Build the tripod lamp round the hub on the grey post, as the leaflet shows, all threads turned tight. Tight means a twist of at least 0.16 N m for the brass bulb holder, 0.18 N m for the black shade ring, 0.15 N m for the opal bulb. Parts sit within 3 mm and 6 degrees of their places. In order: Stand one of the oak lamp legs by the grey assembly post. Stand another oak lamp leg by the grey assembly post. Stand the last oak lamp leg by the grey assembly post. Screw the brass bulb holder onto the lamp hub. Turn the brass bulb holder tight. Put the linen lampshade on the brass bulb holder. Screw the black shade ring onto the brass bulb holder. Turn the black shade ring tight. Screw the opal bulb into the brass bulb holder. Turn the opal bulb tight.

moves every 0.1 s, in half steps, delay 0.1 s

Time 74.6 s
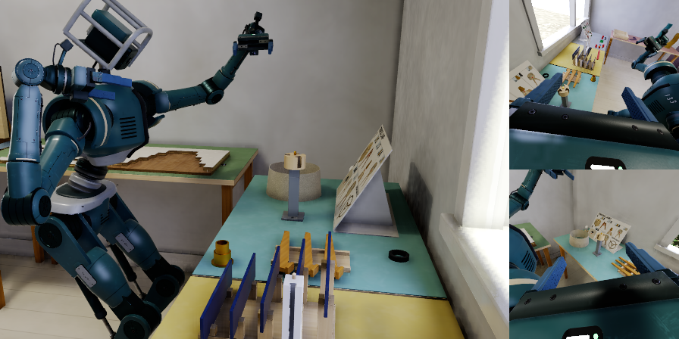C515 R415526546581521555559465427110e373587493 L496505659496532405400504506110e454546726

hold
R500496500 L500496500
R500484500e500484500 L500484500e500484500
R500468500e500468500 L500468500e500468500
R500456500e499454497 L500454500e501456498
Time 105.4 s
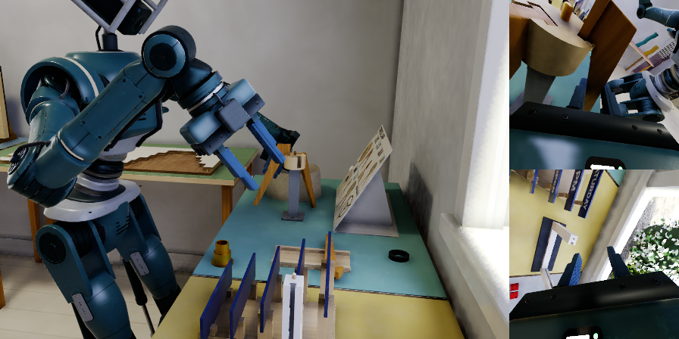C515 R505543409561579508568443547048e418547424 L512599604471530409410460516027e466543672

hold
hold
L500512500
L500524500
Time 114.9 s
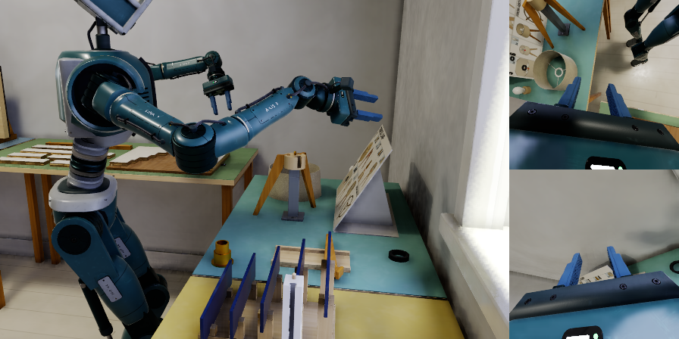C515 R577541533591532526492575434048e471547476 L469561686519584450408533521048e384530712

R464568453524528562500e496480488
R457558460521526557500e499480491
R452550467518522554500
R451542471514520548500
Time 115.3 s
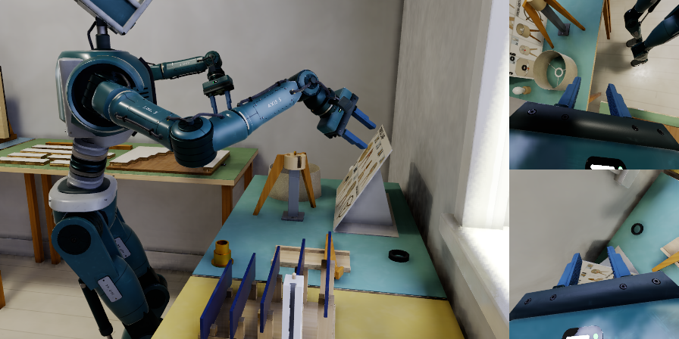C515 R570554524576562518451573453048e470544474 L469561686519584450408533521048e384530712

R449534477512518543500
R451524482509514538500
R458518486509512533500
R464514489507510528500e500488496
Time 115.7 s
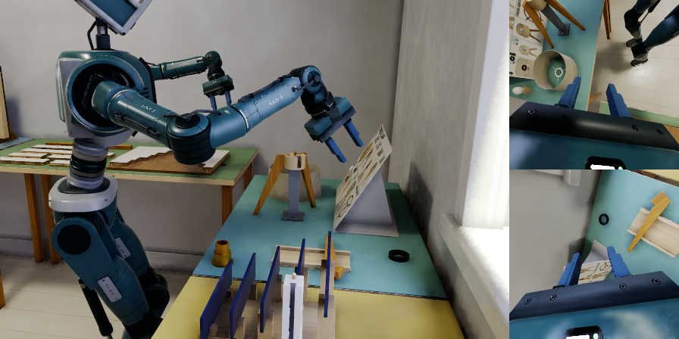C515 R557562519552584517422555470048e470542472 L469561686519584450408533521048e384530712

R469510493505506521500
R477506493503504516500
R486504497500502511500
R494502500500502504500
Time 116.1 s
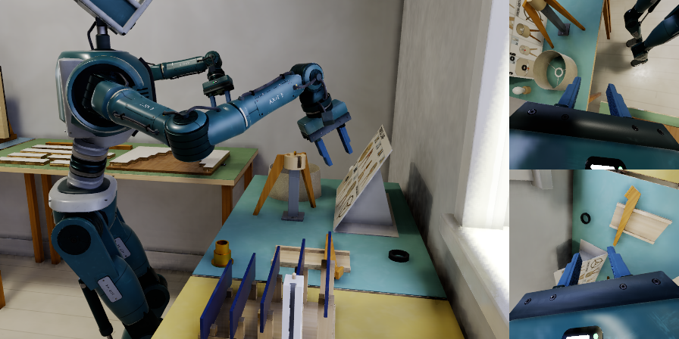C515 R551564517540590518413543476048e469541472 L469561686519584450408533521048e384530712

hold
hold
hold
R502508501500502504500
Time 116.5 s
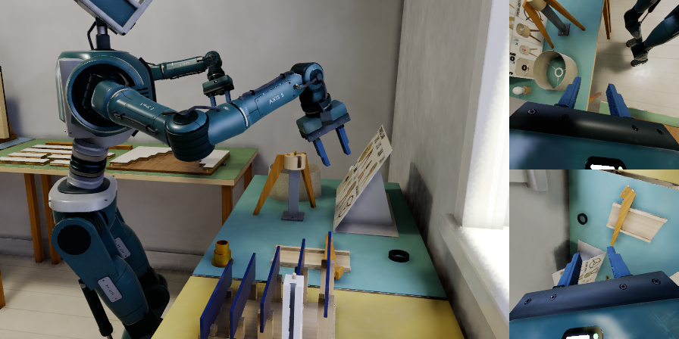C515 R551564517539590518413543477048e469541472 L469561686519584450408533521048e384530712

R502520501502506511500
R501542503504510517500
R501564503506514519500
R502584505505516521500
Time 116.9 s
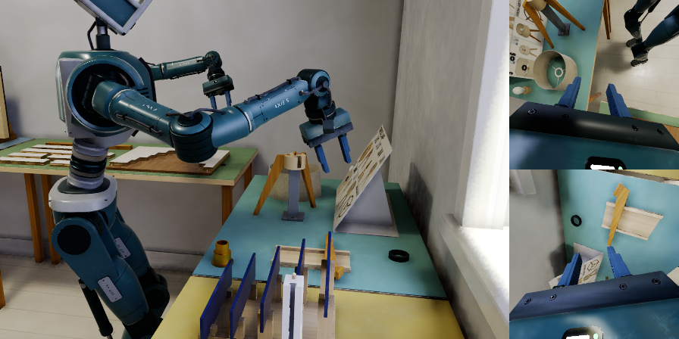C515 R551571518532593519408535483048e471542474 L469561686519584450408533521048e384530712

R502598505506518524500
R500608504507520526500
R500610506507522528500
R500606506505520526500
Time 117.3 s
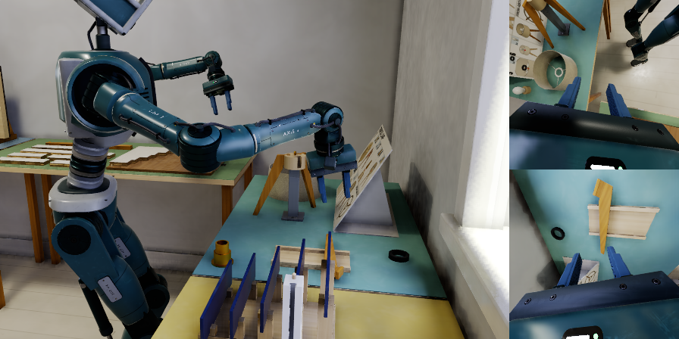C515 R551593518516597520401517498048e473549479 L469561686519584450408533521048e384530712

R498600506505518521500
R498584506503514516500
R499566504502510511500
R499546502
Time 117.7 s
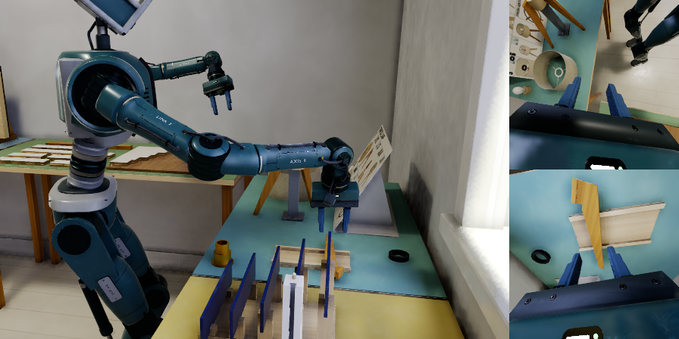C515 R551615520503597522401501512048e477556490 L469561686519584450408533521048e384530712

R499530502499502502500
R499514502
hold
hold
